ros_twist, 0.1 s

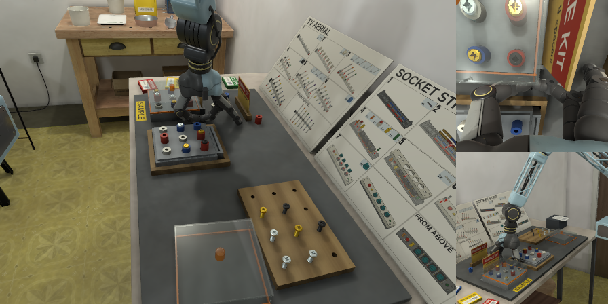R 519 500 22, 4 15 -99, 99 11 5, 0, tips 0 -14 158, 30 103 172, 0 8 160, -30 111 167. Camera 434 -233 483, 19 77 -61, 98 -18 7

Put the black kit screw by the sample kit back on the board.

twist: {linear: {x: 0.003, y: -0.005, z: 0.010}, angular: {x: 0.00, y: 0.00, z: 0.00}}
gripper: {position: 0.000}
thumb: {thumb_x: 0.000, thumb_y: 0.000, thumb_z: 0.000}
index: {index_x: 0.000, index_y: 0.000, index_z: 0.000}
middle: {middle_x: 0.000, middle_y: 0.000, middle_z: 0.000}
ring: {ring_x: 0.000, ring_y: 0.000, ring_z: 0.000}
